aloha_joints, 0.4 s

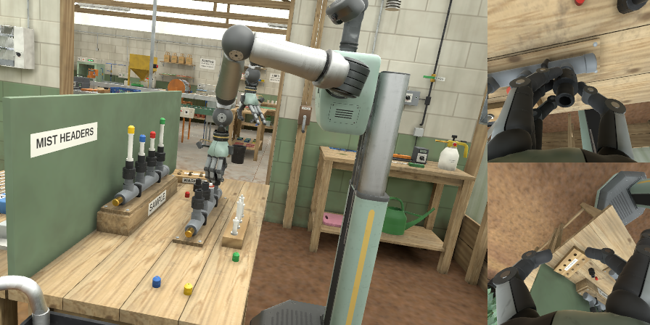R joints 134 69 -131 117 -84 13 -8, 435 -401 283, 1 0 -100, -78 62 0, 47, tips 0 -33 129, 23 103 129, 0 31 130, -23 103 129. L joints 103 19 -128 107 -54 4 -110, 466 98 113, -2 0 -100, -26 -97 0, 30, tips 0 19 143, 23 -19 145, 0 -28 147, -23 -5 141. Torso joints 814. Base. Camera 238 1387 483, 10 -97 -22, -98 -13 12
[1.800, 0.323, -2.239, 1.860, -0.944, 0.065, -1.927, 0.24, 0.000, 0.019, 0.143, 0.023, -0.019, 0.145, 0.000, -0.028, 0.147, -0.023, -0.005, 0.141, 2.333, 1.205, -2.287, 2.044, -1.459, 0.222, -0.140, 0.37, 0.000, -0.033, 0.129, 0.023, 0.103, 0.129, 0.000, 0.031, 0.130, -0.023, 0.103, 0.129, 0.814, 0.000, 0.000, 0.000]

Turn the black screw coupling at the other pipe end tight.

[1.848, 0.296, -2.313, 1.874, -0.866, 0.086, -2.746, 0.12, 0.000, -0.009, 0.129, 0.023, -0.001, 0.138, 0.000, 0.005, 0.134, -0.023, -0.003, 0.140, 2.332, 1.205, -2.287, 2.042, -1.459, 0.223, -0.142, 0.37, 0.000, -0.033, 0.129, 0.023, 0.103, 0.129, 0.000, 0.031, 0.130, -0.023, 0.103, 0.129, 0.814, 0.000, 0.000, 0.000]
